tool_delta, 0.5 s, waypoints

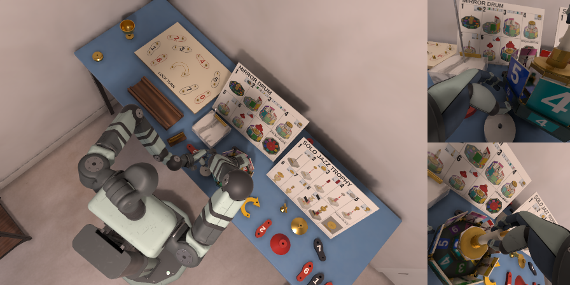R 221 1387 399, -1 100 0, 87 1 50, 14, tips 11 26 104, 21 52 105, 5 53 105, -8 36 47. L 128 1531 445, 76 57 -30, -37 0 -93, 36, tips 12 -15 104, 20 -64 105, 5 -64 105, -8 -34 55. Base. Camera 1586, 8 94 33, 100 -9 0

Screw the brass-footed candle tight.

R501500501499500622486t505516495i497491497m500494498r500500500 L500500501500500500501t502501501i500500500m500500500r500500500 B500500500
